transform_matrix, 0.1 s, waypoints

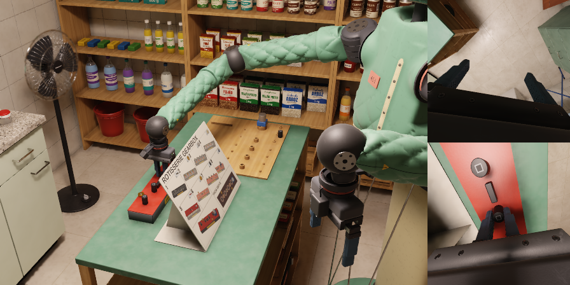R 833 -375 77, 0 0 -100, 74 -67 0, 20. L 695 581 485, 0 0 -100, 0 100 0, 110. Base. Camera 1138 1199 1135, -27 -82 -50, -94 33 -3
right matrix: 0.669 0.743 -0.004 0.833 0.743 -0.669 -0.005 -0.375 -0.006 0.000 -1.000 0.077; gripper: 0.020
left matrix: -1.000 0.000 -0.003 0.695 0.000 1.000 -0.001 0.581 0.003 -0.001 -1.000 0.485; gripper: 0.110
base: 0.000 0.000 0.000

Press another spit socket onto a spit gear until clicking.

right matrix: 0.666 0.746 0.002 0.833 0.746 -0.666 -0.004 -0.374 -0.002 0.004 -1.000 0.079; gripper: 0.001
left matrix: -1.000 0.000 -0.001 0.694 0.000 1.000 0.000 0.581 0.001 0.000 -1.000 0.486
